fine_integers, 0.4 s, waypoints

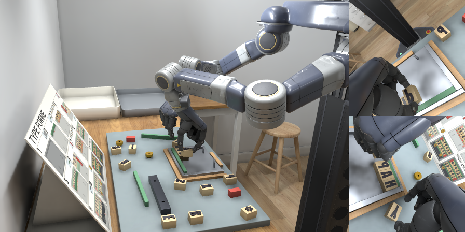R 470 -130 78, -11 -8 -99, 79 60 -14, 23, tips 15 20 124, 16 74 125, 6 43 74, -10 40 66, -21 39 60. L 472 8 80, 24 -1 -97, 97 0 24, 16, tips 15 -25 124, 15 -68 125, 6 -45 63, -10 -43 55, -22 -42 51. Base. Camera 756 858 518, -25 -90 -35, -97 26 3
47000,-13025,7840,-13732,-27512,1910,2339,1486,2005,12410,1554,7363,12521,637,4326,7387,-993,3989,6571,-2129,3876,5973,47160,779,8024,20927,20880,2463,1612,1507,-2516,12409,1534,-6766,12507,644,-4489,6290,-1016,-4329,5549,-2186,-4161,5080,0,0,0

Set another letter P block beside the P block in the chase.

46965,-13012,5281,-13728,-27504,1920,2363,1497,1984,12411,1554,7362,12520,637,4330,7401,-998,3989,6579,-2057,3893,5915,47218,640,6035,21093,20841,2485,110,1606,-3721,12112,1721,-5649,12247,646,-4468,6309,-1031,-4361,5527,-2143,-4159,5079,-19,-25,-1
